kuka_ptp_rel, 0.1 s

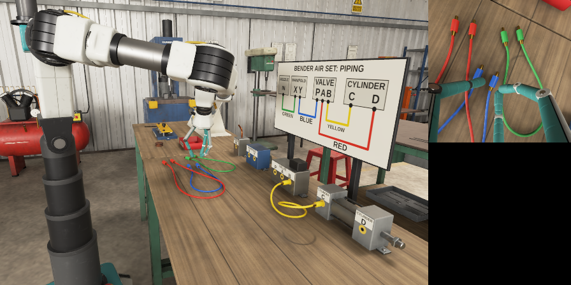R joints 77 46 -95 98 -96 59 -106, 518 -69 63, 11 30 -95, 93 -37 -1, 17, tips 0 -36 200, 5 1 198, -4 0 198. Torso joints 422. Camera -57 -1014 419, 54 80 -27, 83 -56 0

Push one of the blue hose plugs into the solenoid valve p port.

GRIP(2.5)
